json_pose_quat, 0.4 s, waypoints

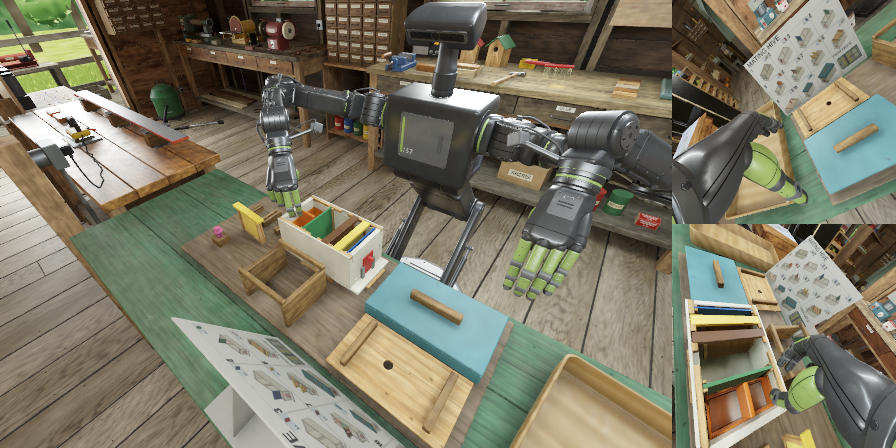R 496 -152 177, -5 6 -100, 71 70 0, 35, tips 15 22 124, 24 71 125, 6 72 125, -10 41 66, -22 39 59. L 451 364 252, 0 0 -100, -100 1 0, 96, tips 15 12 123, 21 -106 124, 4 -106 125, -13 -107 122, -28 -104 102. Base. Camera 917 359 646, -58 -51 -63, -64 77 -4
{"right": {"position": [0.496, -0.152, 0.177], "rotation": [0.036, -0.387, -0.921, -0.016], "gripper": 0.035, "thumb": [0.015, 0.022, 0.124], "index": [0.024, 0.071, 0.125], "middle": [0.006, 0.072, 0.125], "ring": [-0.010, 0.041, 0.066], "little": [-0.022, 0.039, 0.059]}, "left": {"position": [0.451, 0.364, 0.252], "rotation": [0.001, 0.704, -0.710, 0.000], "gripper": 0.096, "thumb": [0.015, 0.012, 0.123], "index": [0.021, -0.106, 0.124], "middle": [0.004, -0.106, 0.125], "ring": [-0.013, -0.107, 0.122], "little": [-0.028, -0.104, 0.102]}, "base": [0.000, 0.000, 0.000]}

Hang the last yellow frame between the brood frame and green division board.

{"right": {"position": [0.523, -0.264, 0.160], "rotation": [0.013, -0.620, -0.785, -0.009], "middle": [0.006, 0.071, 0.125], "ring": [-0.010, 0.040, 0.066], "little": [-0.021, 0.039, 0.059]}, "left": {"rotation": [0.000, 0.707, -0.707, -0.001]}}
